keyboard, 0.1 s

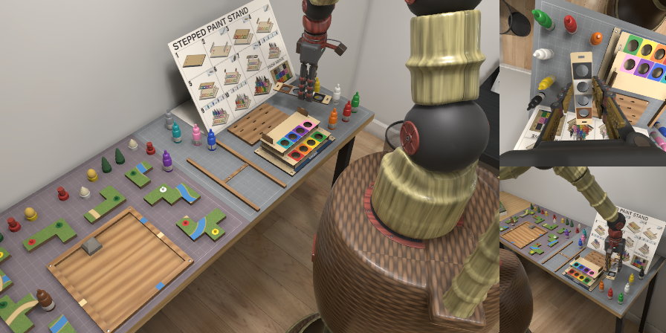R 184 829 1129, 0 100 1, -41 1 -91, 41. Base. Camera 1722, 0 72 69, 100 0 0

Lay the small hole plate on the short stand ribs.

> a8 r4 s12 q8 x6
